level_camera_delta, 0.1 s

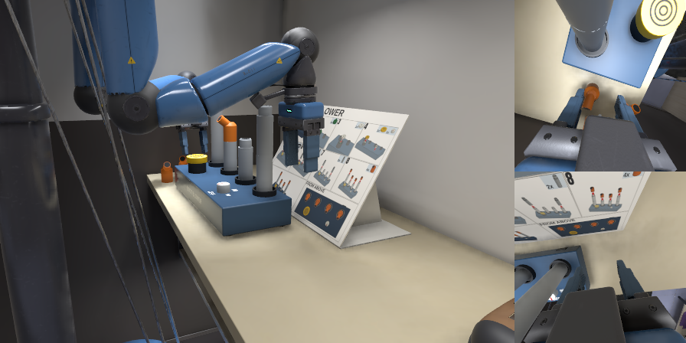R 91 164 744, 5 100 1, 45 -1 -89, 60. L -204 225 1205, 11 97 -20, -83 -2 -55, 58. Base. Camera 330, 0 24 97, 100 -1 0

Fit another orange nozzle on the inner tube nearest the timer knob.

R500500500 L507517511500514498500 B500500500
